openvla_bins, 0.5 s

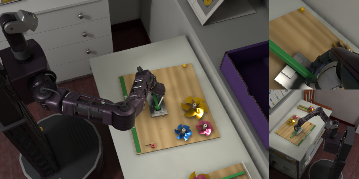R 98 23 1531, -19 52 83, 96 -8 27, 8, tips 13 29 104, 20 49 105, 6 50 105, -9 36 47, -19 35 42. Base. Camera 1358, -1 -53 -85

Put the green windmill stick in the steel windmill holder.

130 130 133 128 130 125 0 128 128 128 128 128 128 128 128 128 128 128 128 128 128 128 128 128 128
